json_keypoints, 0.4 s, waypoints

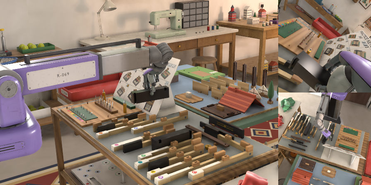R 716 234 155, 0 0 -100, 3 100 0, 29, tips 17 25 122, 23 70 123, 6 69 123, -8 28 65, -17 31 56. Base. Camera -64 -1280 714, 41 86 -31, 90 -44 -4
{"arm": {"points": [716.4, 235.1, 275.4, 715.3, 209.8, 155.5, 717.0, 259.1, 155.2], "thumb": [17.1, 25.4, 121.9], "index": [23.3, 70.3, 123.1], "middle": [6.0, 69.2, 122.9], "ring": [-8.2, 28.4, 64.7], "little": [-16.9, 31.0, 56.4]}, "base": [0.0, 0.0, 0.000]}

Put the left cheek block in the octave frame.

{"arm": {"points": [636.7, 322.7, 276.3, 636.4, 305.6, 156.3, 636.3, 340.5, 156.3], "thumb": [18.1, 58.4, 107.9], "index": [21.5, 52.1, 118.9], "middle": [5.4, 52.0, 116.1], "ring": [-8.3, 28.5, 62.8], "little": [-16.4, 31.0, 57.3]}}
